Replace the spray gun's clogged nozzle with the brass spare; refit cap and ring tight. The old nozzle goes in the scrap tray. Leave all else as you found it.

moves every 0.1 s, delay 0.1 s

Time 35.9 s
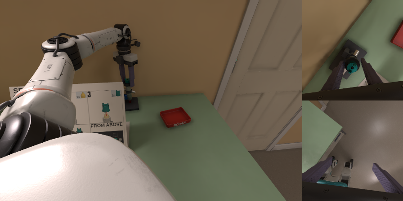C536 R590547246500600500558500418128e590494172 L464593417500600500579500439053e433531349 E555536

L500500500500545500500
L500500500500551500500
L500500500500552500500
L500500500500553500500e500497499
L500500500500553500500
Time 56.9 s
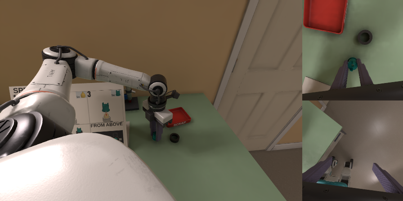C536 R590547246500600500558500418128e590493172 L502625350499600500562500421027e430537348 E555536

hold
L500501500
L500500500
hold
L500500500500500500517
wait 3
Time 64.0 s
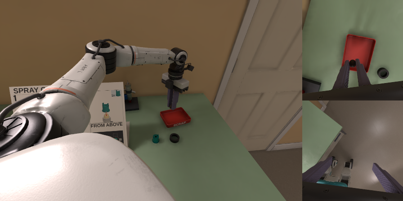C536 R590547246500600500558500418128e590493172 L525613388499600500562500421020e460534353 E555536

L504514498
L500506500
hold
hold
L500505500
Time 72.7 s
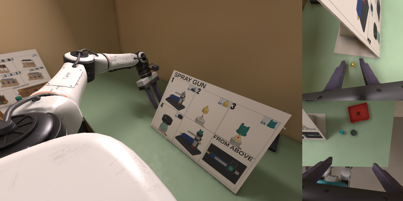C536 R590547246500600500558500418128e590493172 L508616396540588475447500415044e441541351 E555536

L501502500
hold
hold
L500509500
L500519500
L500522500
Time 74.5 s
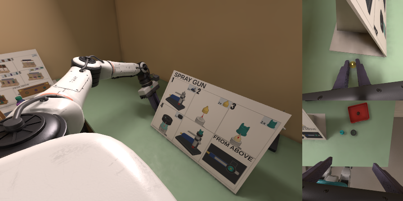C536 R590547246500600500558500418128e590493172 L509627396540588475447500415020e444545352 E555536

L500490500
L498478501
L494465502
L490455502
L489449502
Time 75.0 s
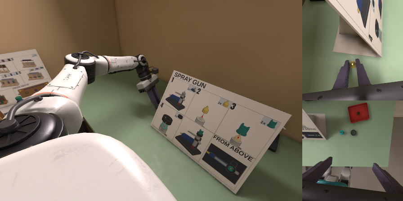C536 R590547246500600500558500418128e590493172 L507616397540588476447500415020e441542351 E555536

L489448503499497501500
L491448503499488504500
L492447502500479506500e483485494
L495446501501475506500
L497447500501474505500
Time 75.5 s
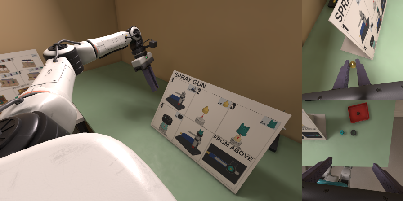C536 R590547246500600500558500418128e590493172 L502586398539591485468498405020e432535349 E555536

L498448500500474504500
L499447500500474502500
L499449499501475501500
L499453499501477501500
L500464499500482500500
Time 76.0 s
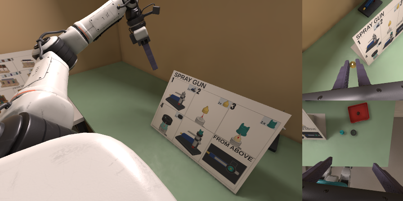C536 R590547246500600500558500418128e590493172 L501558398537593506516500401020e429530347 E555536

L500477500500488500500
L500490500500494500500
L500497500
hold
hold
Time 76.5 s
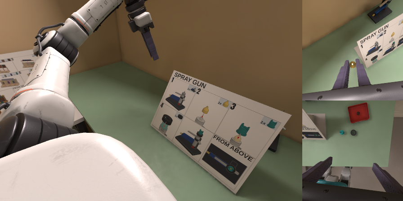C536 R590547246500600500558500418128e590493172 L501549398536593511531499405020e431527347 E555536

B500500499
B500500495
B500500486
B500500475
L502500499 B500500465
R501500499 B500500456
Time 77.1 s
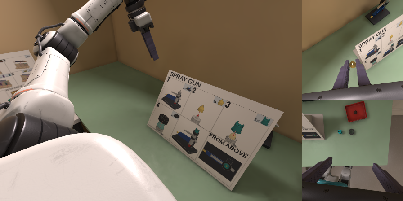C536 R590547246500600500558500418128e589493170 L501549398536593511531499405020e433527348 E555536

B500500448
R500500499 L501499500501500500500 B500500440
B500500434
R500500499 B500500429
L500500500 B500500425
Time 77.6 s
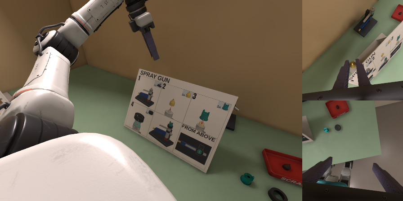C536 R590547245500600500558500418128e588494168 L502549398536593512531500405020e435527349 E555536

B500500423
B500500422
B500500422
B500500423
B500500426
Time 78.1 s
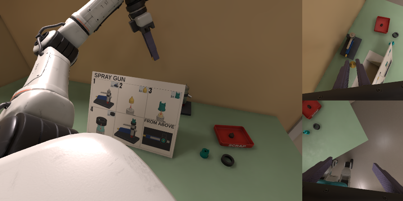C536 R590547245500600500558500418128e588494168 L501549398536593512531500405020e435527349 E555536

B500500430
B500500435
B500500442
B500500450
B500500459
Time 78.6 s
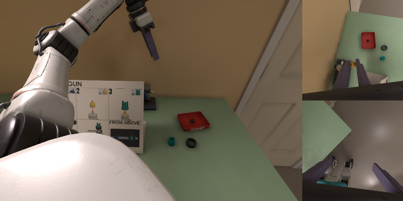C536 R590547245500600500558500418128e590494171 L501549398535593512531500405020e431527347 E555536

L499500500 B500500468
R500500501 B500500477
L498500500 B500500487
R499500501
R499500501
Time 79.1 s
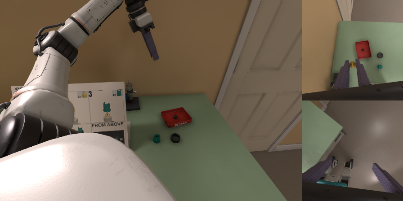C536 R590547246500600500558500418128e590494172 L501549398536593512531500405020e431527347 E555536

hold
hold
hold
L492506504497488503500
L484514509494475505500
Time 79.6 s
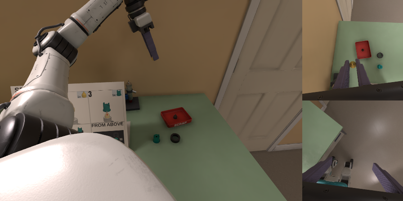C536 R590547246500600500558500418128e590494172 L501549398535593512533500406020e430527347 E555536

L479519512493466507500
L475521514493460508500
L474522515495457508500
L473522515497457508500
L473522515500457507500
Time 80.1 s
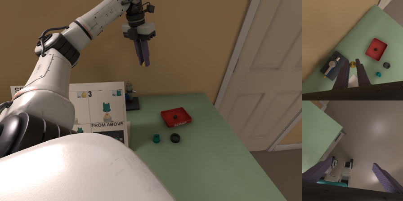C536 R590547246500600500558500418128e590494172 L488560405511598517587499451020e431529348 E555536

L473521515503456506500
L473521515505456506500
L473521515507457506500e503500501
L474520515510458505500
L475520514512458504500
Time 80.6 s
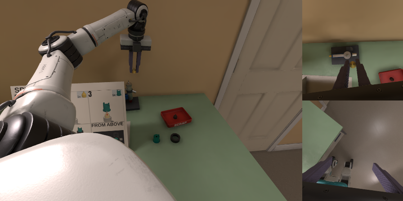C536 R590547246500600500558500418128e590493172 L473572413483596523594510532020e433530348 E555536

L478524511514458504500
L483525509516462504500
L491523505511476502500
L496519501505489500500
L499510500
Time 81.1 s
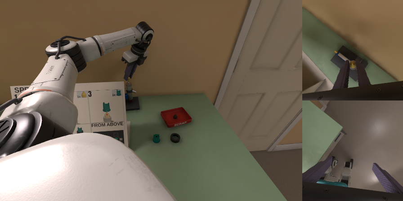C536 R590547246500600500558500418128e590493172 L464584418462589526557501582020e435533349 E555536

L500503500
hold
hold
L500501500
L500503500
L501504500
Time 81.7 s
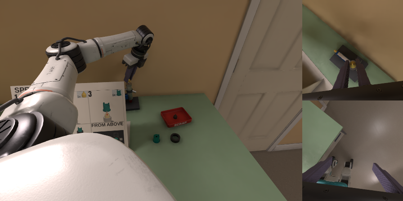C536 R590547246500600500558500418128e590493172 L464587418462588526556500583020e435534349 E555536

L501504500
L500504500
L500505500500500500500
L500505500
L500505500
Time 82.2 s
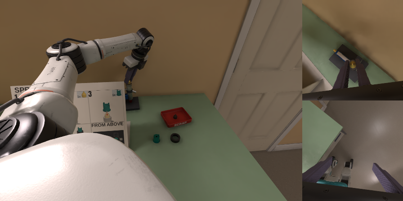C536 R590547246500600500558500418128e590493172 L464589418461588526556500583020e435534349 E555536

hold
L500502500
hold
hold
L500500500
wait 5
L500500500500500500528
hold
hold
hold
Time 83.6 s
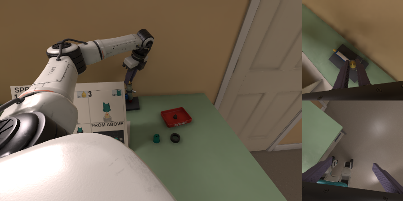C536 R590547246500600500558500418128e590493172 L464590418461588526556500583020e435534349 E555536

hold
hold
L500495500
L500485500
L501476498
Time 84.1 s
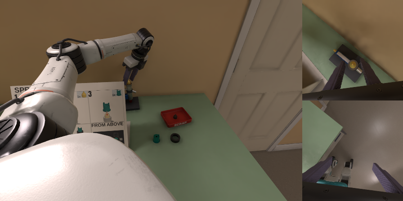C536 R590547246500600500558500418128e590493172 L464587418461588526556500583048e435534349 E555536

L503473495499500499500
L509478486498500497500
L516491472496500495500
L521504462496500494500
L524515456495500494500
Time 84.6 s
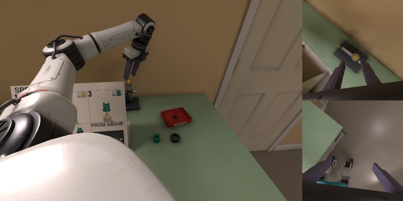C536 R590547246500600500558500418128e590493172 L469578409467591523556499583048e434532349 E555536

L525522454494499493500
L525526454494499493500
L525527454494500493500
L525528454494500492500
L526528455494500492500
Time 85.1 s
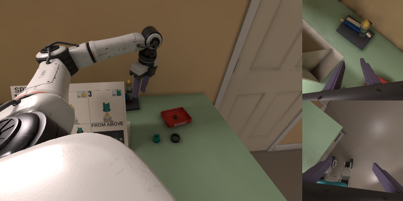C536 R590547246500600500558500418128e590493172 L483590384479596515556499583048e428536347 E555536

L526527455494500492500
L525527454493500492500
L525527454493499492500e500501499
L525528456494499493500e503500501
L523528460495500493500e505502502
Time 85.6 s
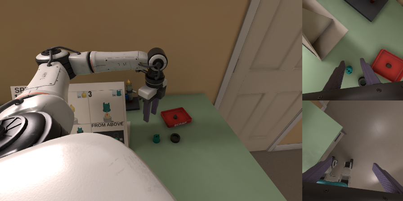C536 R590547246500600500558500418128e590494172 L497605360492600506556500583048e427538347 E555536

L517526470495500494500e502503501
L509523485496500496500
L503516495498500497500
L500508499
hold
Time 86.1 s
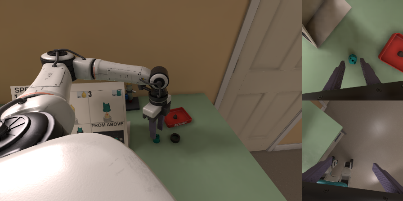C536 R590547246500600500558500418128e590493172 L503617350500600500556500583048e429539347 E555536

hold
L500506500
L501513500
L501519499
L500520500
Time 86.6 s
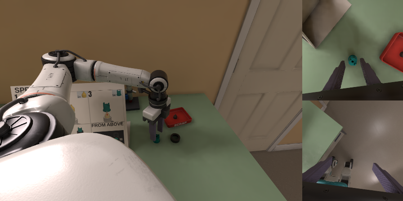C536 R590547246500600500558500418128e590494172 L503621350500600500556500583048e429540348 E555536

L499517500
L500513500
L500507500
hold
hold
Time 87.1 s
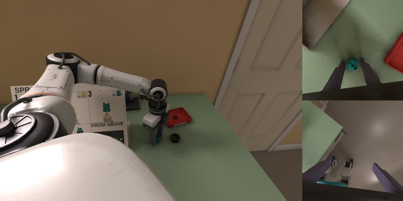C536 R590547246500600500558500418128e590494172 L503628349500600500556500583048e430541348 E555536

L500500500500500500460
L500500500500500500460
L500500500500500500460
hold
L500500500500500500462
hold
L500498500
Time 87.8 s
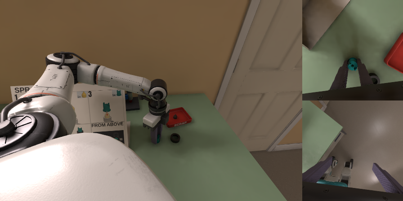C536 R590547246500600500558500418128e590494172 L503628349500600500556500583027e430541348 E555536

L500490500
L500480503
L497473514
L493469525
L491468535
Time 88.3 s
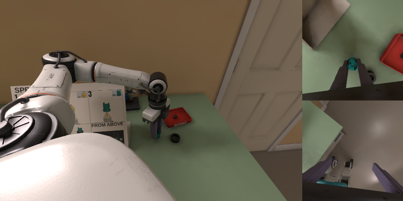C536 R590547246500600500558500418128e590494172 L502620352500600500556500583027e428540347 E555536

L490469541
L489469542
L489470542
L489470542501499501500
L490470542
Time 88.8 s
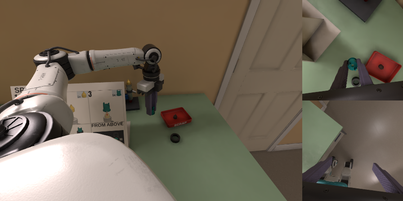C536 R590547246500600500558500418128e590494172 L496603374501600499556500583027e426538346 E555536

L490469543e513490504
L489470543e516486505
L488470543e518488505
L485472542
L476477539
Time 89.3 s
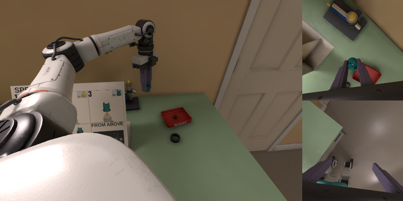C536 R590547246500600500558500418128e590493172 L490586397500600499555501583027e434533349 E555536

L467483536501499500500
L459490530
L457498524
L464507518
L475514512
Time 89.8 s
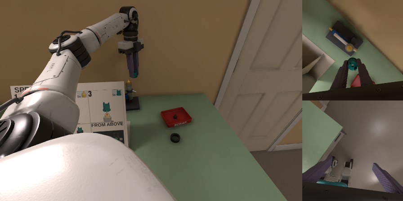C536 R590547246500600500558500418128e590493172 L470578415501600499555500584027e438530350 E555536

L486518506
L495518502
L500511501
hold
hold
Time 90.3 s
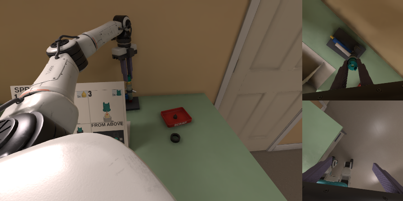C536 R590547246500600500558500418128e590493172 L465586417500600500555500584027e436533350 E555536

hold
L500501500
L500503500
L500504499
L500504499
L500505500
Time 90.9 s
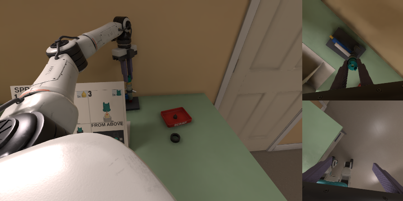C536 R590547246500600500558500418128e590493172 L465587417500600500555500584027e435533349 E555536

L500505500
L500505500
L500504500
L500504500
L500504500
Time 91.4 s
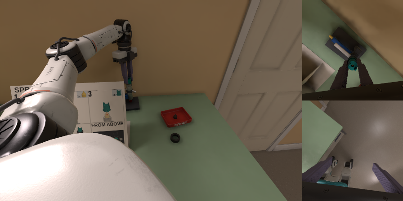C536 R590547246500600500558500418128e590493172 L465589417500600500555500584027e435534349 E555536

L500504500
L500502500
hold
hold
L500500501
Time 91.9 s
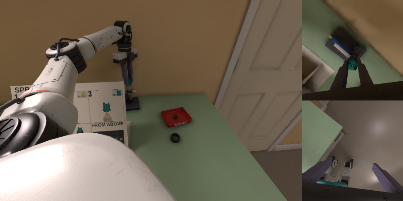C536 R590547246500600500558500418128e590493172 L465590417500600500555500584027e434534350 E555536

hold
hold
hold
L500501499500500500535
hold
hold
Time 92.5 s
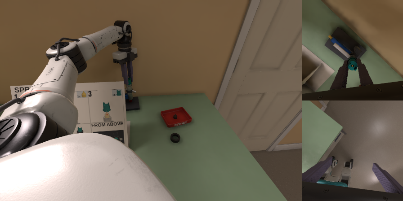C536 R590547246500600500558500418128e590493172 L465590417500600500555500584027e435534350 E555536

hold
hold
hold
L500499500
L500493500
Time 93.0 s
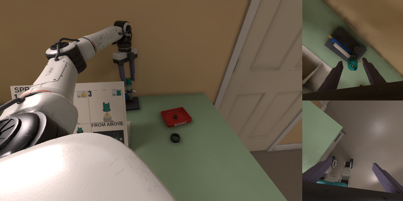C536 R590547246500600500558500418128e590493172 L465590417500600500555500584062e434534349 E555536

L500485500
L501477500500502500500
L503472498500505500500
L508477491500509501500
L516486481500513501500
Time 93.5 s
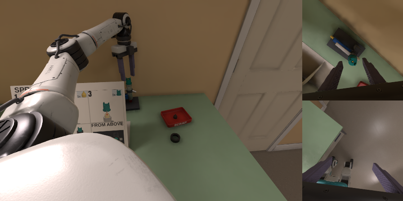C536 R590547246500600500558500418128e590493172 L465581417501600500558500582062e436531350 E555536

L524498473500518500500
L530509467500522500500
L532517464499524500500
L532522464499524499500
L531525464499524499500
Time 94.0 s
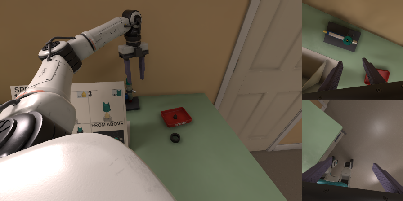C536 R590547246500600500558500418128e590493172 L481582400499600501585500553062e429535348 E555536

L531525464499524500500
L532525465499524500500
L532525465499524499500
L531524465499524499500e509500503
L531524465499524499500e512498504
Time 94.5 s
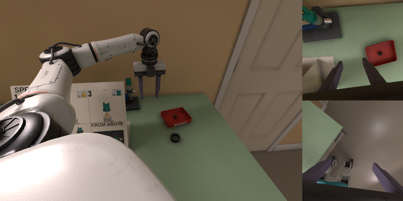C536 R590547246500600500558500418128e590493172 L496595383499600501599500514062e430537348 E555536

L532523465499524499500
L531524465499524500500
L531524465499524500500
L531524466500524499500
L528524468500523499500
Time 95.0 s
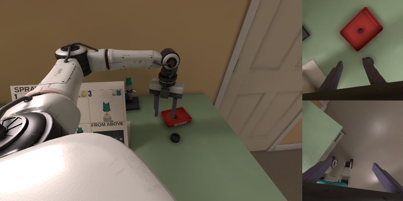C536 R590547246500600500558500418128e590493172 L514608363499600500595501468062e440537351 E555536

L524525472500521500500
L517523482499516500500
L508519492499510499500
L502512498500505499500
hold
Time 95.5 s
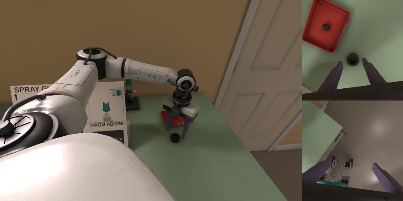C536 R590547246500600500558500418128e589493172 L524620351499600500578500438062e451540353 E555536

L500501500
hold
hold
L500505500e501499501
L501512500e503500501
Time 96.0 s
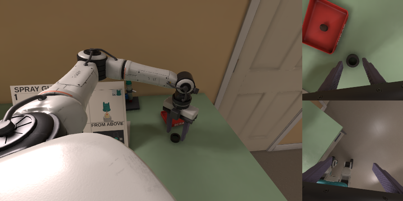C536 R590547246500600500558500418128e590493172 L525622351500600500577500437062e451540353 E555536

L501516501
L500515501
L500509500
L500504499
hold
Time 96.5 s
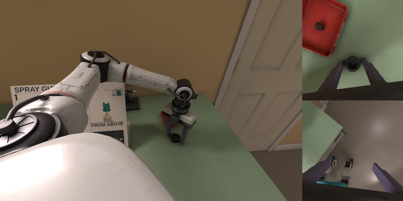C536 R590547246500600500558500418128e590493172 L525629351500600500577500437062e452542353 E555536

L500500500
L500500500500500500460
L500500500500500500460
L500500500500500500460
hold
L500500500500500500490
L500500500500500500490
L500500500500500500490
L500493500
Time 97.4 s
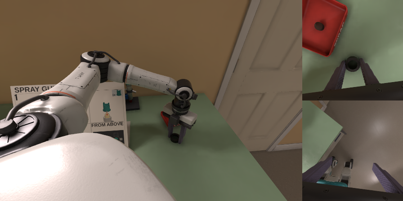C536 R590547246500600500558500418128e590493172 L525629351500600500578500437043e452542353 E555536

L499484501
L494477507
L486473515500501500500
L479472524500502500500
L474473529
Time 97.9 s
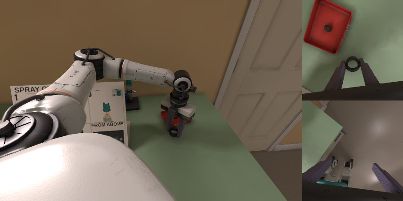C536 R590547246500600500558500418128e590493172 L522619355500600500577500436043e447539353 E555536

L471474532500502501500
L471475533
L471475533500502500500
L471474533500502500500
L471474533500502501500
